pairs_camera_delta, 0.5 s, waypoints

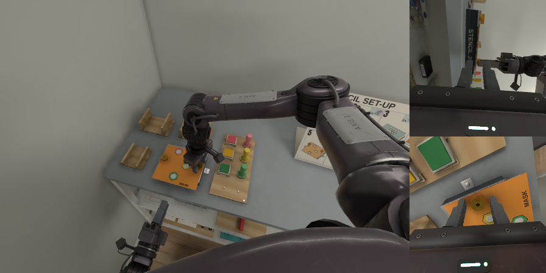R -22 111 723, 0 61 79, -57 65 -50, 42. L -140 239 649, 27 -77 58, 0 -60 -80, 18. Base. Head -18 52. Camera 1553, 0 -61 -79

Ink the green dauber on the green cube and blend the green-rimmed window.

R: position x=+7 y=-26 z=-34 rotation rx=+0.1 ry=-18.8 rz=-24.2 grip=-3 | L: position x=+0 y=+0 z=+0 | base forward=+0 left=+0 turn_left=+0.0
